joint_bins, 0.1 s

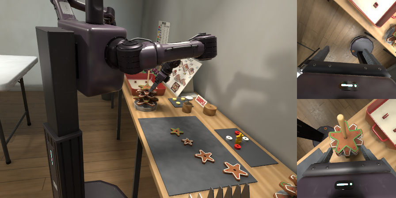R joints 102 28 -107 96 -57 29 -133, 453 3 144, -21 42 -88, 89 46 0, 91. L joints -1 129 2 117 -71 34 127, 384 403 255, 0 0 -100, 5 -100 0, 110. Torso joints 766. Base. Camera -368 -758 555, 66 64 -40, 72 -68 10

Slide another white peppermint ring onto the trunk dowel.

131 131 129 129 126 131 128 212 128 128 128 128 128 128 128 255 128 128 128 128
